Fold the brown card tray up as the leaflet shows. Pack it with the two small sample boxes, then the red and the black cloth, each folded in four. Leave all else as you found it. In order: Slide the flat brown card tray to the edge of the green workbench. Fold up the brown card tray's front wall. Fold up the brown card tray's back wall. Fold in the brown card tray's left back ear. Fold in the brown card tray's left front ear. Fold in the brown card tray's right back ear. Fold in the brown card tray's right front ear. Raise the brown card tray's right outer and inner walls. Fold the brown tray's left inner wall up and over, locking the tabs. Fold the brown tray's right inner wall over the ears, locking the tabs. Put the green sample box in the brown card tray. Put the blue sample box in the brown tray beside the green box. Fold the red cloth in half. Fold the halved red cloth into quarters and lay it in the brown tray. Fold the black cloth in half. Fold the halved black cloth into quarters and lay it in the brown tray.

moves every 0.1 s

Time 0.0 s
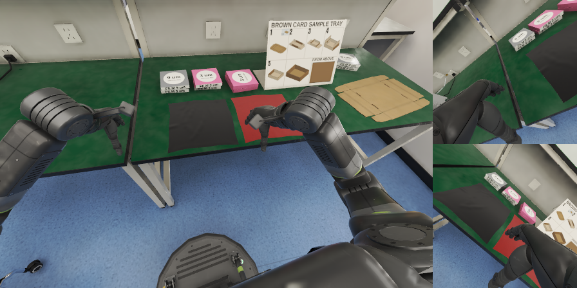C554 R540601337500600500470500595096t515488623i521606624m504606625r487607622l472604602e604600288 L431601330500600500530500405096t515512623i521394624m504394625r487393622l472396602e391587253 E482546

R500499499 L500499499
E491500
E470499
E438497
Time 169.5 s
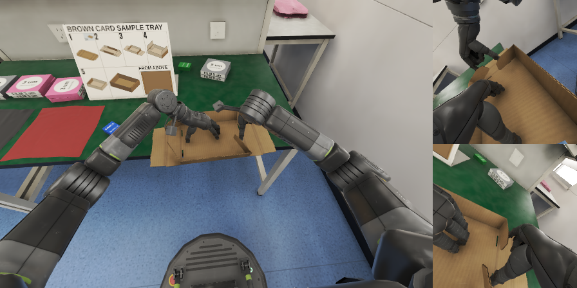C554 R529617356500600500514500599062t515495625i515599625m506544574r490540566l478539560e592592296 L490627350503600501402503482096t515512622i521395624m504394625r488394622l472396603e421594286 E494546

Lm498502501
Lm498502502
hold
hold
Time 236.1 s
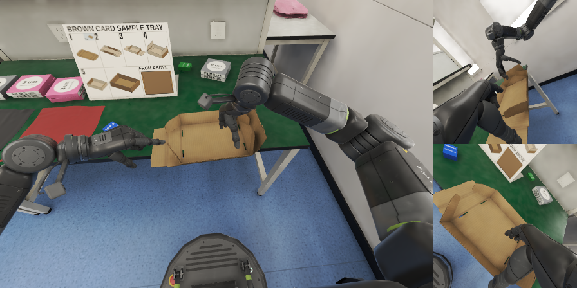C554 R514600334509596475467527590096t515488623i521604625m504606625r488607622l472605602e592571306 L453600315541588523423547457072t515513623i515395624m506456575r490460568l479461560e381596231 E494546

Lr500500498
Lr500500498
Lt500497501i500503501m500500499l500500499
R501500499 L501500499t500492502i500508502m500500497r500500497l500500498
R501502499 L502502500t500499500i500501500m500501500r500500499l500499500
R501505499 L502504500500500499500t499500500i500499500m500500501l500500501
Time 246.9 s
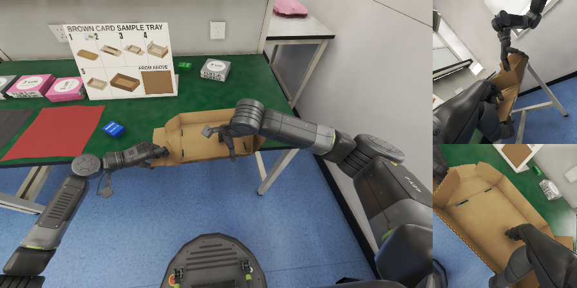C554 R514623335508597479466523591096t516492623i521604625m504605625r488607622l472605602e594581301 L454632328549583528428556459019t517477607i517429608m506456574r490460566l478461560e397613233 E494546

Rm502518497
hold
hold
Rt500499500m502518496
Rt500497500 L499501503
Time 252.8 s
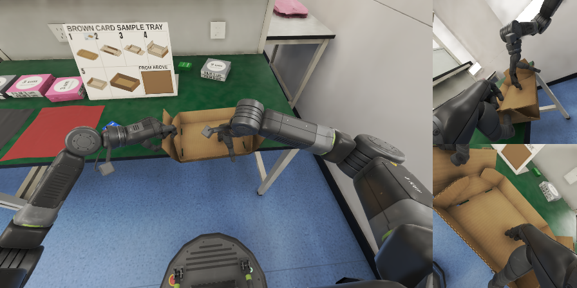C554 R514623336508598480465521591096t515487623i521604625m504608625r488607622l472605602e594581301 L464609332543586526425550456019t517477607i517429608m506456574r490460566l478461560e394606247 E494546

Rt500501500 L507496501t500499499
L507496501
Rt500501500m500491503 L507496501
L507497501499500501500
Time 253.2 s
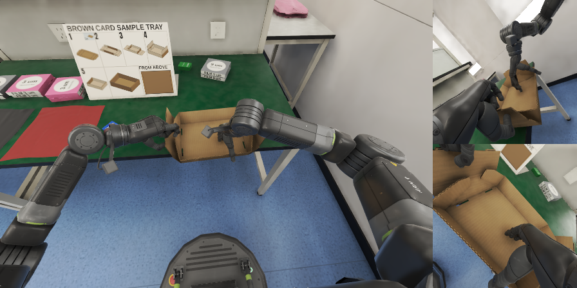C554 R514623336508598480466521591096t515488623i521604625m504607625r488607622l472605602e594581301 L467608332543586525425550456019t517477606i517429608m506456574r490460566l478461560e395606248 E494546

L507497501
Rt500499500 L507497501
Rm500491503 L507497501
L507498501
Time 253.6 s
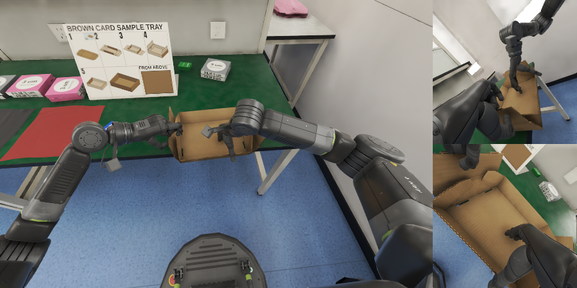C554 R514623336508598480465521591096t515487623i521604625m504607625r488607622l472605602e594581301 L469607333543587525425549456019t517477606i517429608m506456574r490460566l478461560e396606250 E494546

Rt500501500 L507498501500500501500t501500500
L507498501
L507498501
L507498501
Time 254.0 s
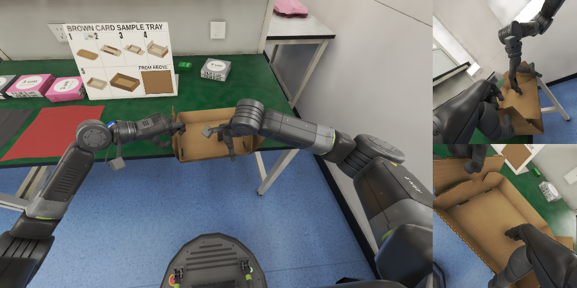C554 R514623336508598480465521591096t515488623i521604625m504607625r488607622l472605602e594581301 L471606333542587525425549456019t517477606i517429608m506456574r490460566l478461560e397606252 E494546

Rm500490503 L507498500
L508498500499500501500
L507499501
L506499501
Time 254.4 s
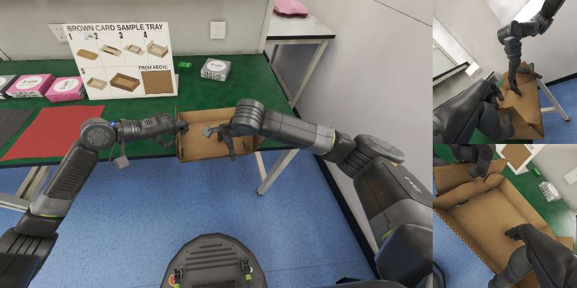C554 R514623336508598480465521591096t515488623i521604625m504607625r488607622l472605602e594581301 L474606333541588524424548456019t517477606i517429608m506456574r490460566l478461560e398606254 E494546

hold
L502499500
Lt499500500
hold
hold
hold
hold
Lt500499500
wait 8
Rm501490502
hold
hold
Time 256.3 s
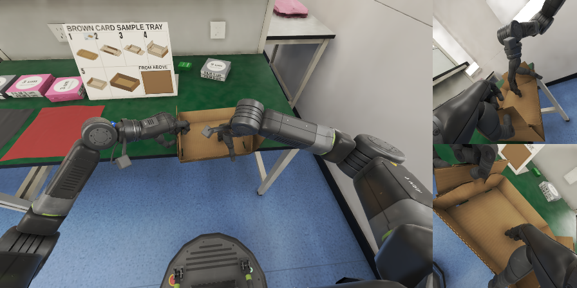C554 R514623336508598480465521591096t515488623i521604625m504606625r488607622l472605602e594581301 L474606333541588524424548455019t517477606i517429608m506456574r490460566l478461560e398607254 E494546

hold
Rm500490503
R503512494 Lt500499499
hold
Rm500489503
hold
Lt501499500
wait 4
Rt500501500
hold
Rm500490504
hold
Lt500500501
Rt500499501m500490503
hold
hold
Rm500490502
hold
hold
Rm500491502 Lt501500500
hold
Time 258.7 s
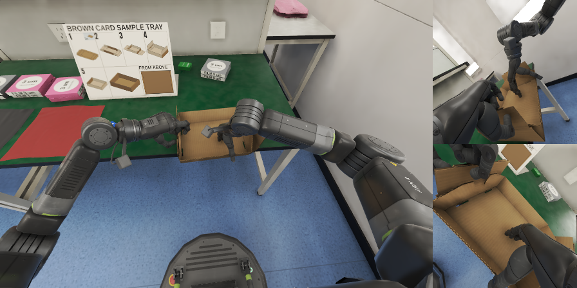C554 R514623336507598480465521591096t516487622i521604625m504606625r488607622l472605602e594581301 L474606333541588524424548455019t517477607i517429608m506456574r490460566l478461560e398606254 E494546

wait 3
Lt500499499
hold
Rm501491503
hold
Rt499504502i500498501m501488503r500498500l500498501
R503512495t499503501i500499500
R502512496492500497500t500504501m500490502r500499500l501500500
R502512497t500506502i500499500m500497501r500496500l500498501 Lt501500500
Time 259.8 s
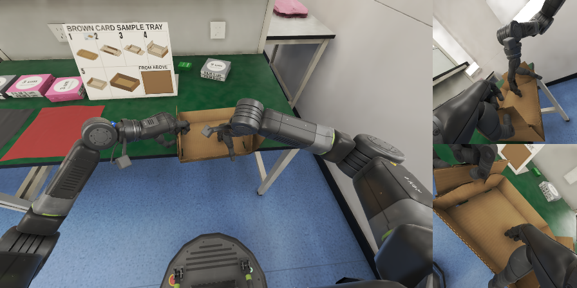C554 R513623336508598480466522591096t515488623i521603625m504605625r488605622l472603603e594581301 L474606333541588524424548456019t517477606i517429608m506456574r490460566l478461560e398607254 E494546

R502512498491500497500t500510503i500497501r500494500l500496502
R502512498t500516503i500494502m500497501
R502512499492501498500t500514503m500498502
R501512500492501498500t501510502i500498501
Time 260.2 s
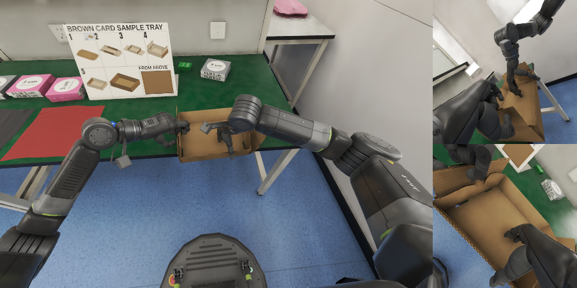C554 R513623337509597476466526590091t514495625i521598627m504605624r488599622l472599605e592581302 L474606334541588524424548456019t517477606i517429608m506456574r490460566l478461560e398607254 E494546

R501512501493500497500m500499502
hold
R502512498494500498500 Lt500500501
hold
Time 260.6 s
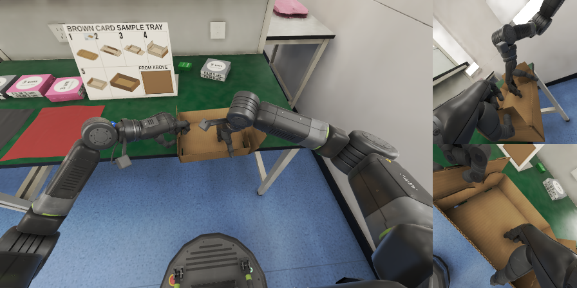C554 R513623338510596474466528590088t514496625i521596627m504601624r488599622l472599605e591580303 L474606334541588524424548456019t517477606i517429608m506456574r490460566l478461560e398607254 E494546

hold
R502511496
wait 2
L501500501
L502500501
L504500501
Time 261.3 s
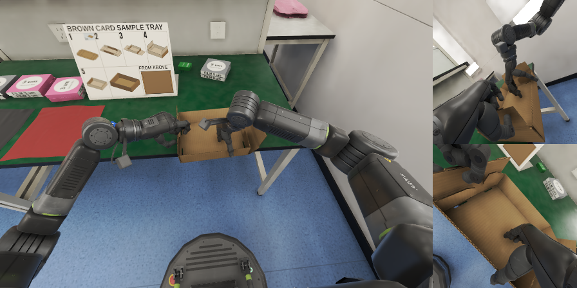C554 R513623338510596473466528590087t514497625i521596627m504601624r488599622l472599605e591580303 L475606334541588524424548456019t517477607i517429608m506456574r490460566l478461560e398607254 E494546

L506500502t500500499
L507500502500500501500
L507501502
L507500502t500499500
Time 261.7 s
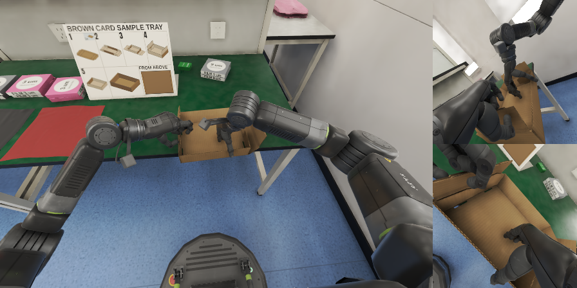C554 R513623338510596473466528590087t514497625i521596627m504601624r488599622l472599605e591580303 L477606334540588524424547456020t517478606i517429608m506456574r490460566l478461560e399607256 E494546

L508500503499500501500
L508501503
Rt501506500i500500499m500501501r500498500l501498501 L508502502499500502500
L508502502
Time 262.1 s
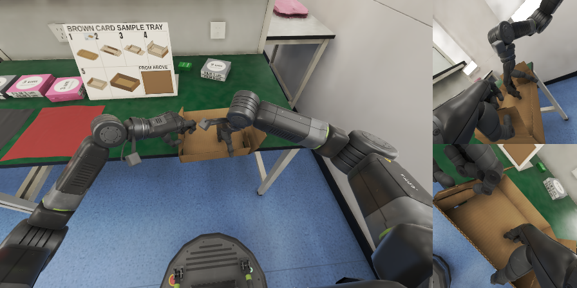C554 R513623338510596473466528590084t514498625i521594627m504601624r488598622l472598605e591580303 L479606335539589523423545455020t517478606i517429608m506456574r490460566l478461560e401607258 E494546

L508502502499500502500t500498500
Rt501507501i500501499m500499502r500498500l500499501 L508502502499500502500
Rt501509501i500500499m500498502r500498500l500499501 L508503502499500502500
Rt501510501i500500499 L508503502499500502500
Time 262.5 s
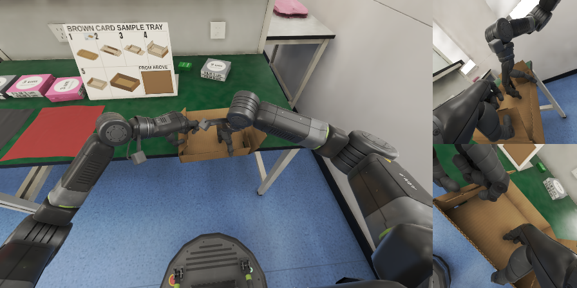C554 R513623338510596474466528590080t514500625i521589628m504601624r488596622l472596606e591580303 L481607335537591522422543455020t516478606i517429608m506456574r490460566l478461560e403607260 E494546

R503511497t501511501i500501499m500497502 L507504502499500502500
Rt501512501i500502498r500499500 L507504502499500502500
Rt501512501i500502498m500496502l500499500 L507505502498500502500t501498500
Rt501513501i500500499m500495502r500499500 L507505502498500502500
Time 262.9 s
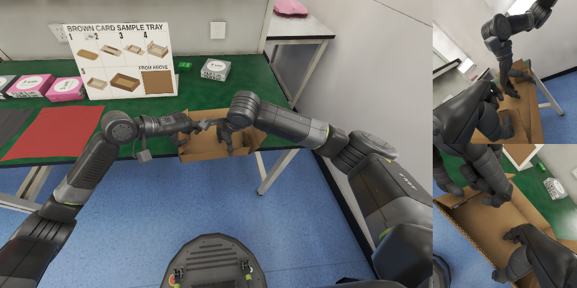C554 R513623338510596473466528590076t514504625i521589627m504601624r488595622l473595607e591580303 L483609336534592520421539454019t516477606i517429608m506456574r490460566l478461560e404607262 E494546

Rt501510500i500500499r500498500l500499501 L506506501498500502500t502498500
Rt501504500i500502499m500496502 L506506501499500503500
Rt501501500i500504499m500497502 L506506501499500503500
Rt501499500i500505499m500498501 L506506501498500503500t501498500
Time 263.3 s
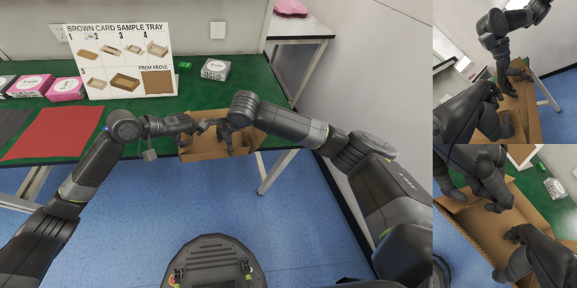C554 R513623338510596473466529590077t514504625i521592626m504600624r488593621l473595607e591580303 L485610336531593518419536453019t517477606i517429608m506456574r490460566l478461560e406606264 E494546

Rt501498500m500499502 L505506501498500502500
Ri500503500 L505506501498500502500
Rt501499500 L505507501499500503500t501499501
Rt500501500i500502500m500498502l500499500 L505508501498500504500
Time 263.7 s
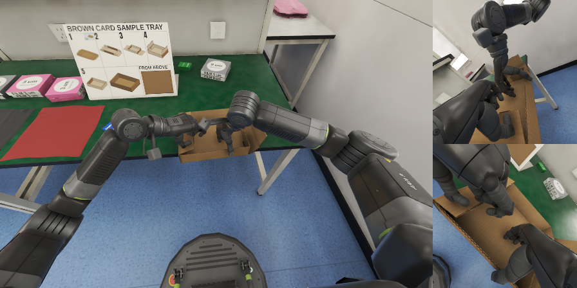C554 R513623338510596473466528590079t515502625i521592626m504600624r488593621l473594607e591580303 L486612337528595516418532453018t517476606i517429608m506456574r490460566l478461560e407606265 E494546

Ri500502499r500498500l500498501 L504508501498500504500
Rt500501500 L503507502498500503500
Rt501500500 L503507501498500503500
L503507501498500503500
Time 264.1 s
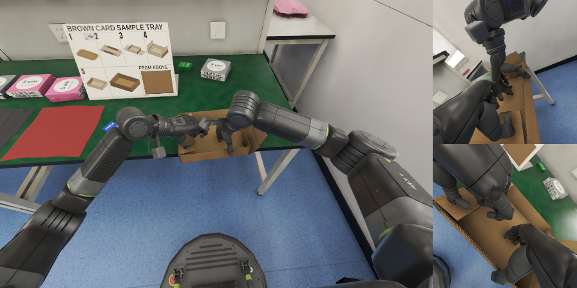C554 R513623338510596473466528590080t515502625i521593625m504600624r488591621l472593608e591580303 L487614337523596514417527452018t518476606i517429608m506456574r490460566l478461560e408606267 E494546

R503511495 L503507500t500500501
L502505500499500501500
L501504500t500500501
hold
L501503500500500500500
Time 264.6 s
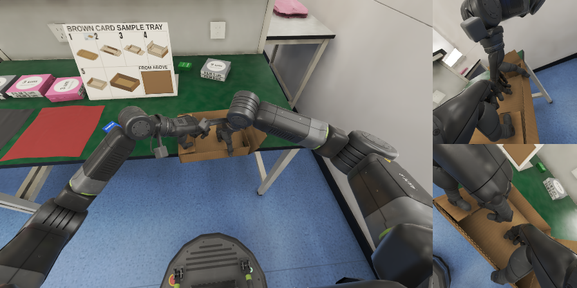C554 R513623338510596474466528590080t515501625i521593625m504600624r488591621l473592608e591580303 L487615337521597512416525451018t517477606i517429608m506456574r490460566l478461560e409605268 E494546

Lt500500501
L500501500501500499500
L499498500502500497500
L497494499503500495500t499500501
L494490499504500494500t499501501
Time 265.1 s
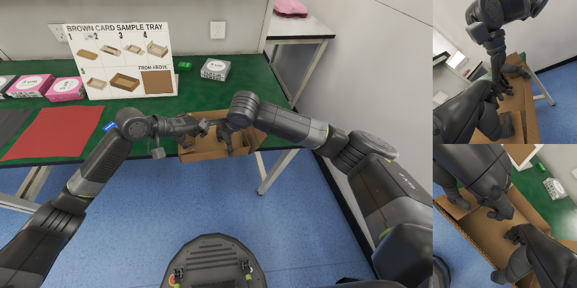C554 R513623338510596474466528590080t516501625i521593625m504600624r488591621l473592608e591580303 L486613337525596515417530452018t517476607i517429608m506456574r490460566l478461560e408606267 E494546

L490489498504500493500
Rt499500500 L486490498504500494500
L484492497503500494500
L484494497502500495500
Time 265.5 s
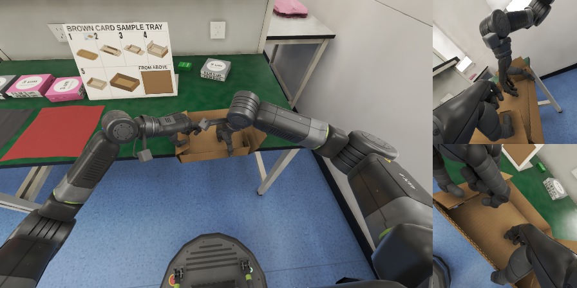C554 R513623338510596474466528590081t515501624i521593625m504600624r488591621l473592608e591580303 L482610336533592520420538454018t516476607i517429608m506456574r490460566l478461560e404606262 E494546

L484496497502500496500
Rt500501500 L483497497502500496500
L483498497502500496500t500502500
L483499497502500496500
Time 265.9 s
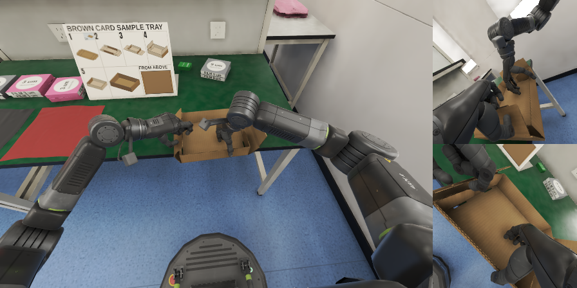C554 R513623338510596474466528590081t515501624i521593625m504600624r488591621l473592608e591580303 L475608335538590522422544455019t516478607i517429608m506456574r490460566l478461560e399606257 E494546

L483501498502500497500
L482503497502500497500
L483503498502500497500
L484503497502500497500t501499500
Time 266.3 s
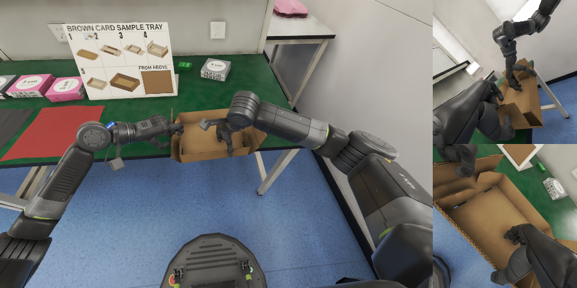C554 R513623338510596474466528590081t515501624i521593625m504600624r488591621l473592608e591580303 L468609334542587525424549456020t516478607i517429608m506456574r490460566l478461560e396606251 E494546

L486500498501501498500
L489495497501502498500
L491489498501503498500
L492485498501503498500
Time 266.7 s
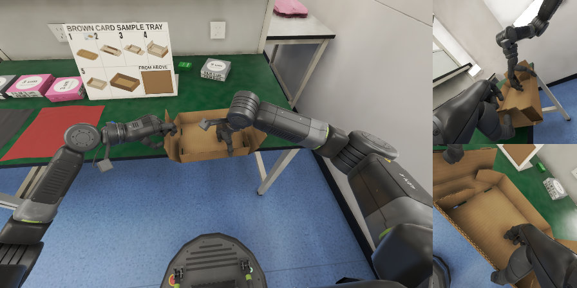C554 R513623338510596474466528590081t515501624i521593625m504600624r488591621l473592608e591580303 L464607333545586525425552459019t517478607i517429608m506456574r490460566l478461560e394605248 E494546

L491484498500503499500i500499500
L490486498500504499500
L489488500500505499500t500501500
L489491501500506499500
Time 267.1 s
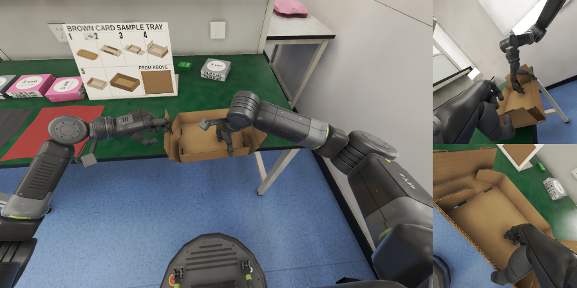C554 R513623338510596474466528590081t515501624i521593625m504600624r488591621l473592608e591580303 L460602333548585523423553463020t517478607i517429608m506456574r490460566l478461560e392603249 E494546

L488491502501506499500i500499500
L487491504501506499500
L486492505500506499500t500501500i500499500
L485494506500506500500
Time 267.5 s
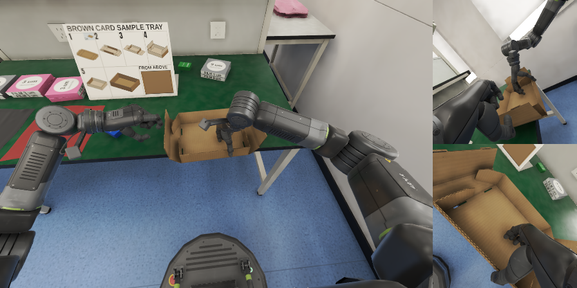C554 R513623338510596474466528590081t515500624i521593625m504600624r488591621l473592608e591580303 L454599334551584519421554470021t517479607i517428608m506456574r490460566l478461560e391601252 E494546

L484494507500505500500t499501500i499499500
L483495508500505500500i500499500
L485497508500505499500i500499500
L488498506501504499500
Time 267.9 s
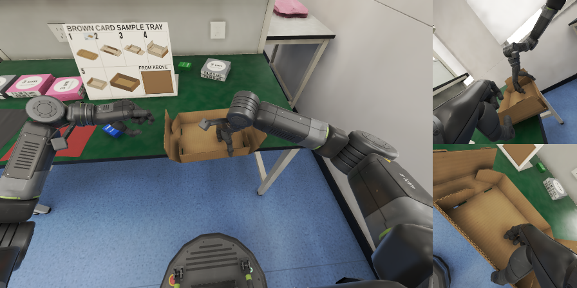C554 R513623338510596474466528590081t515500624i521593625m504600624r488591621l473592608e591580303 L448597337553584516420555476023t516479607i517426608m506456574r490460566l478461560e391598256 E494546

L492499504500503500500
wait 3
L501499500
hold
hold
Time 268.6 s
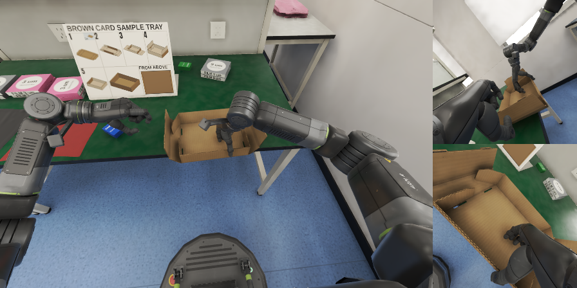C554 R513623338510596474466528590081t515500624i521593625m504600624r488591621l473592608e591580303 L446597337553584515419555477023t516479607i517426608m506456574r490460566l478461560e391598258 E494546

hold
L502498499
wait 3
Lt500501500
Lt501502504i500497506m500500504r500500501
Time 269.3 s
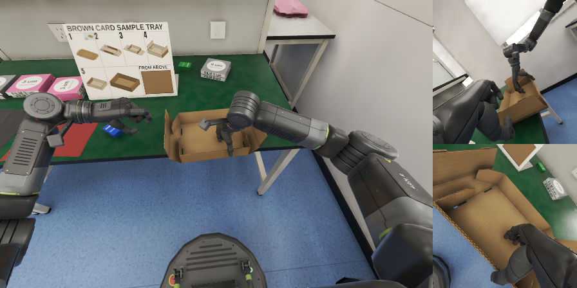C554 R513623338510596474466528590081t515500624i521593625m504600624r488591621l473592608e591580303 L446597337553584515419555477023t516480607i517426608m506457575r490460566l478461560e391597257 E494546

Lt502510512i500487514m499497520r499501514l501502505
Lt501521517i501476516m498476542r498489539l501500525
Lt500528512i504474509m498445544r496459552l497476545
Lt499522503i505484502m499448527r498433537l493445539
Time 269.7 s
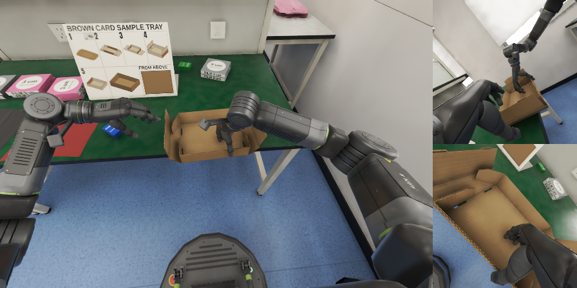C554 R513623338510596474466528590081t515500624i521593625m504600624r488591621l473592608e591580303 L446597337553584515419555477083t517506625i519397625m504419624r487436617l478450599e391598257 E494546

Lt498511498i503494499m500467507r500451515l493442517
Lt498504499m500484500r501475501l496459496
Lr500491499l500484494
Ll500493496
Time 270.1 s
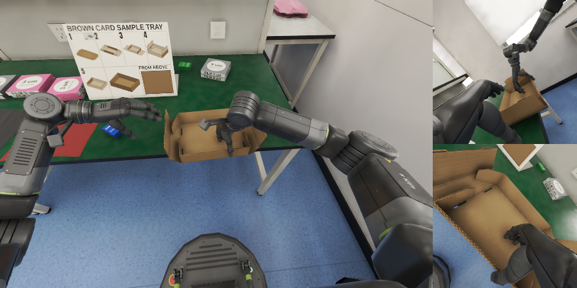C554 R513623338510596474466528590081t515500624i521593625m504600624r488591621l473592608e591580303 L446597337553584515419555477096t515512623i521394624m504394626r488395622l472398603e391597257 E494546

L501500500t500499500i500501500m500500499r500498499l500498499
L500501501
L500503502t500497501i500503501m500503500r500503500l500502501
L500505503500501500500l500502501
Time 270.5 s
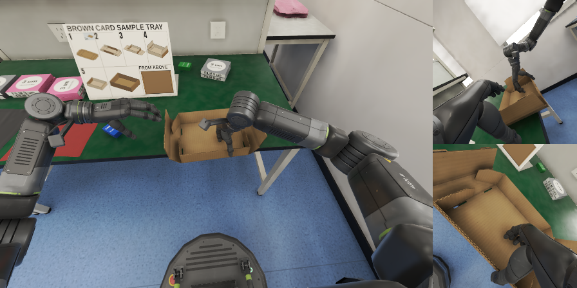C554 R513623338510596474466528590081t515500624i521593625m504600624r488591621l473592608e591580303 L446598338553584515419555477096t515511623i521397625m504396625r488396622l472398603e392598258 E494546

L500506504500502500500t500495501i500504501m500503500r500502500
L500507504500502499500t500493502i500504501m500501500r500503500l500502501
L500507504501502499500t500489502i500506501m500502500r500505500l500503502
L501507503t499498500i500502500m500504500r500503500l500500501
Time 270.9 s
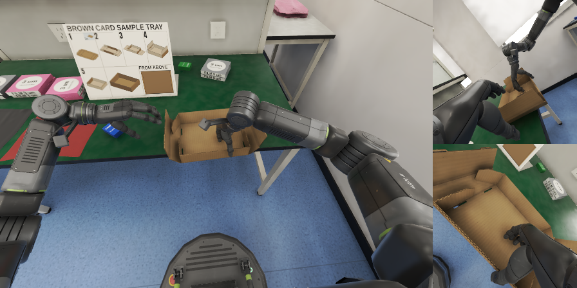C554 R513623338510596474466528590081t515500624i521593625m504600624r488591621l473592608e591580303 L446601339554583514419556480085t515501626i521403626m504399625r488400622l472400605e393598259 E494546

L500506503500502500500t500494501i500502501m500503501r500505500l500503502
L500506503t500504498i500499499m500502500r500501500l500501500
L500506503500502500500t500500499i500502499m500505500r500504500l500504502
L501506503t500500499m500504500r500504500l500501501
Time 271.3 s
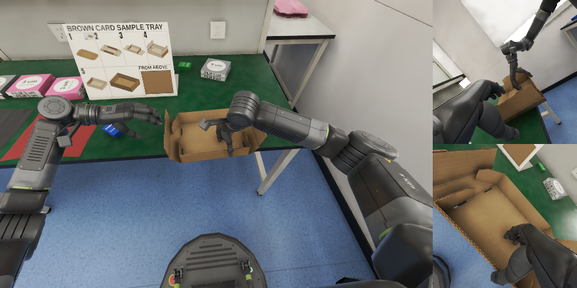C554 R513623338510596474466528590081t515500624i521593625m504600624r488591621l473592608e591580303 L446604340554583513419556482083t515502625i521404625m504404625r488404622l472403606e394599260 E494546

L500506502500502500500t500496500i500504500m500505500l500502501
L500506502t500496500i500505500m500505500r500504500l500504502
L500506502500502500500t500493501i500504501m500502500r500504500l500505502
L501505502t500482500i500509501m500504500r500504500
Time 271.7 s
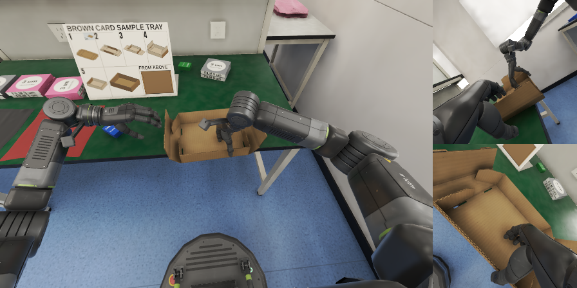C554 R513623338510596474466528590081t515500624i521593625m504600624r488591621l473592608e591580303 L445606341555583511419556484071t515495625i520409626m504408625r488409622l472408608e396599262 E494546

L501505502500502500500t500498500i501504500m500504500r500503500l500504501
L500505501t500501499i501501499m500505500r500504500l500503501
L500505501500502500500t500502499i500501499m500505500r500504500l500504500
L501504501i500504500m500504500r500504500
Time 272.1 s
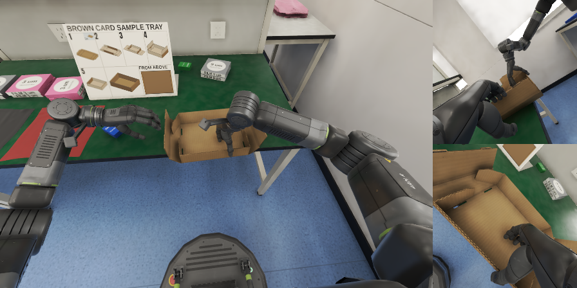C554 R513623338510596474466528590081t515500624i521593625m504599624r488591621l473592608e591580303 L445609342555583510419556485061t515491624i521414625m504415625r488414622l472414609e397599263 E494546

L501504501501502500500t500493500i500505500r500505500l500504500
L501504500t500498500i500502500m500502500r500502500l500501500
L501504500500502500500r500504500l500504500
L505504500t500492499i500505499m500503499
